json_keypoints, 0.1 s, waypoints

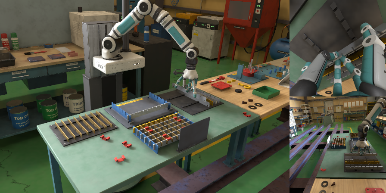R 544 298 70, 0 0 -100, 2 100 0, 2, tips 0 -8 146, 90 -29 145, 6 7 147, -6 7 147, -90 -29 145. Base. Camera 1586 -851 703, -73 55 -41, 59 81 3
{"arm": {"points": [543.7, 298.2, 189.6, 543.5, 287.0, 69.7, 544.1, 308.9, 69.6], "thumb": [0.0, -7.8, 146.2], "index": [89.5, -29.2, 144.7], "middle": [6.1, 7.3, 147.4], "ring": [-6.1, 7.4, 147.4], "little": [-89.7, -29.5, 144.7]}, "base": [0.0, 0.0, 0.000]}

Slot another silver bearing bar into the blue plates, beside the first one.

{"arm": {"points": [543.6, 280.5, 202.1, 542.8, 270.6, 82.1, 544.8, 290.5, 82.1], "thumb": [0.0, 2.0, 140.6], "index": [89.8, -29.7, 144.9], "middle": [-0.5, -1.3, 141.1], "ring": [1.0, -1.8, 140.5], "little": [-90.3, -29.9, 144.7]}, "base": [-0.3, 0.1, 0.000]}
